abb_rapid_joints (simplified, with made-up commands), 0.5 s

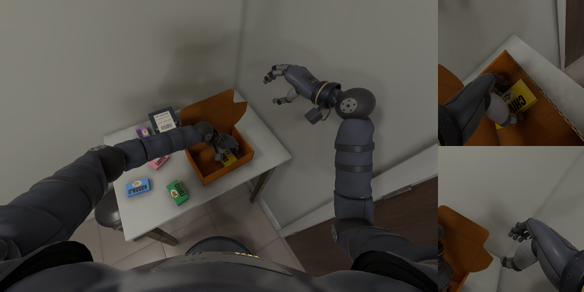R joints 18 18 0 116 54 -63 -18, 572 -150 358, 45 43 -79, 66 44 61, 50, tips 15 15 124, 21 79 125, 4 79 125, -12 80 122, -27 82 109. L joints 49 15 -82 65 66 -39 -18, 530 -21 24, -4 5 -100, -43 90 6, 59, tips 16 -7 124, 21 -82 126, 4 -80 125, -13 -78 121, -28 -77 109. Torso joints 842. Base. Head 2 57. Camera 120 2 739, 54 2 -84, 3 -100 0
T_ROB_R: MoveAbsJ [18.2,17.7,0.2,116.2,54.0,-63.5,-17.8], v10, fine, tool0;
T_ROB_R: g_MoveTo 49.7;
T_ROB_R: Set_thumb [15.2,14.5,124.2];
T_ROB_R: Set_index [21.0,79.1,125.5];
T_ROB_R: Set_middle [4.0,79.3,125.3];
T_ROB_R: Set_ring [-12.5,80.1,121.7];
T_ROB_R: Set_little [-27.2,82.3,109.2];
T_ROB_L: MoveAbsJ [49.5,15.1,-81.7,65.1,65.8,-39.3,-17.9], v10, fine, tool0;
T_ROB_L: g_MoveTo 59.2;
T_ROB_L: Set_thumb [15.7,-7.0,124.4];
T_ROB_L: Set_index [20.6,-82.2,125.6];
T_ROB_L: Set_middle [4.0,-80.2,125.3];
T_ROB_L: Set_ring [-12.6,-77.7,121.3];
T_ROB_L: Set_little [-27.8,-76.6,109.3];
Set_torso [841.7];
Set_base [0.0,0.0,0.0];
Set_head [1.6,57.3];

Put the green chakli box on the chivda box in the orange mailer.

T_ROB_R: MoveAbsJ [18.2,17.6,0.2,116.3,53.8,-63.6,-17.6], v10, fine, tool0;
T_ROB_R: g_MoveTo 50.1;
T_ROB_R: Set_thumb [15.3,14.3,124.3];
T_ROB_R: Set_index [21.0,78.9,125.4];
T_ROB_R: Set_middle [4.0,79.8,125.0];
T_ROB_R: Set_ring [-12.5,79.9,121.7];
T_ROB_L: MoveAbsJ [53.2,20.8,-82.0,77.7,62.6,-44.3,-8.3], v150, fine, tool0;
T_ROB_L: g_MoveTo 75.9;
T_ROB_L: Set_thumb [15.2,-1.2,124.5];
T_ROB_L: Set_index [20.7,-91.8,125.6];
T_ROB_L: Set_middle [4.0,-91.9,125.2];
T_ROB_L: Set_ring [-12.6,-92.7,121.3];
T_ROB_L: Set_little [-26.8,-91.7,108.3];
Set_base [0.2,0.0,0.0];
